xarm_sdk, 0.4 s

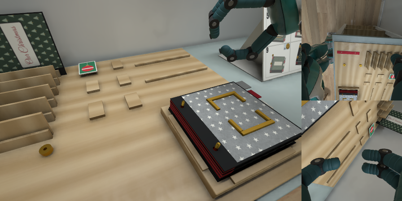R 402 -254 140, 55 57 -61, 23 61 76, 31, tips 0 -26 129, 12 23 131, -12 23 131. L 289 343 354, 1 0 -100, 100 0 1, 126, tips 0 75 145, 12 -74 147, -12 -74 147. Base. Head -22 42. Camera 186 -31 243, 69 -28 -67, -37 -93 0
right.set_servo_cartesian([402.3, -254.4, 139.6, 128.9, 11.8, 145.4])
right.set_gripper_position(211)
right.move_thumb(0.0, -25.7, 129.2)
right.move_index(11.5, 22.7, 130.6)
right.move_middle(-11.5, 22.6, 130.6)
left.set_servo_cartesian([288.7, 342.7, 354.4, 179.5, -0.1, 90.2])
left.set_gripper_position(850)
left.move_thumb(0.0, 75.1, 145.4)
left.move_index(11.5, -74.0, 146.6)
left.move_middle(-11.5, -74.0, 146.5)
base.move(0.0, 0.0, 0.0)
head.move(-22.0, 42.1)

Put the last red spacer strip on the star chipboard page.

right.set_servo_cartesian([401.1, -171.0, 140.5, 136.8, 12.1, 150.8])
right.set_gripper_position(200)
right.move_thumb(0.0, -23.9, 129.5)
right.move_index(11.5, 22.4, 130.5)
right.move_middle(-11.5, 22.1, 130.6)
left.set_servo_cartesian([289.1, 342.6, 353.9, 179.5, -0.1, 90.2])
base.move(-0.1, 0.0, 0.0)
head.move(-21.9, 42.0)
